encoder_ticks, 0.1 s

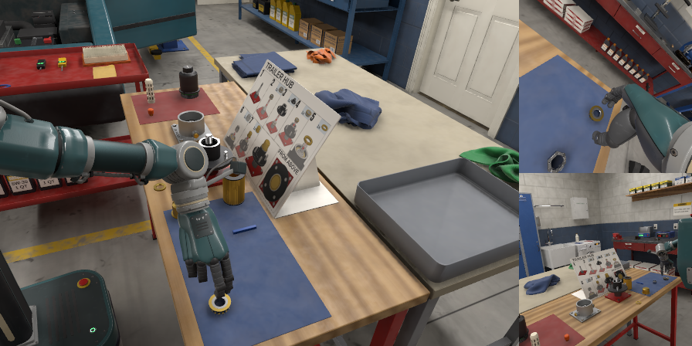R joints 100 85 -126 97 -129 77 -61, 406 -575 67, 3 0 -100, -7 -100 0, 59, tips 15 10 124, 24 84 126, 6 84 125, -10 40 66, -22 39 60. Torso joints 711. Base. Camera 237 -1024 633, 41 71 -57, 88 -47 4
3185,3019,616,3147,576,2923,1353,59,15,10,124,24,84,126,6,84,125,-10,40,66,-22,39,60,711,0,0,2048

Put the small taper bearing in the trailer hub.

3174,3014,614,3115,585,2906,1331,59,15,10,124,24,84,126,6,84,125,-10,40,66,-21,39,60,711,0,0,2048
